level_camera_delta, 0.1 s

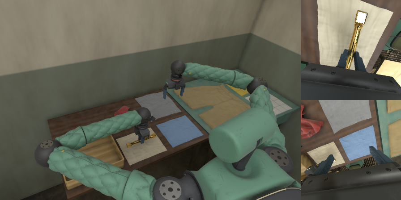R 209 813 1099, 0 100 0, 94 0 35, 110. L 18 1006 876, 0 100 0, 48 0 -88, 21. Camera 1073, 5 62 79, 100 -7 0

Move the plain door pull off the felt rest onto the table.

R500500500 L508524496500500500479
